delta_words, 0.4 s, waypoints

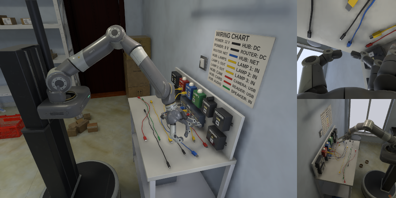R 188 584 688, 38 87 -32, 70 -5 71, 23, tips 0 -24 158, 30 125 157, 0 22 160, -30 125 157. Camera 671, 0 45 89, 100 1 0

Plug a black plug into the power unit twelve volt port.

R right 2 down 81 near 7 ccw 3t500499500i500500500m500501500r500501501
